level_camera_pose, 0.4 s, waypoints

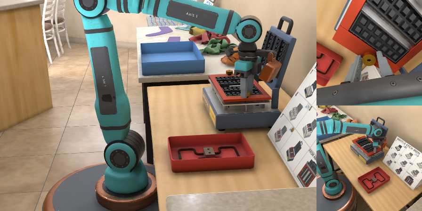R 295 497 1429, 0 100 0, 60 0 80, 34. Camera 639, -1 35 94, 100 3 0
R574624607500600500560500580034

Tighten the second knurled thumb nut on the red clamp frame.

R574624607500600500462500593034
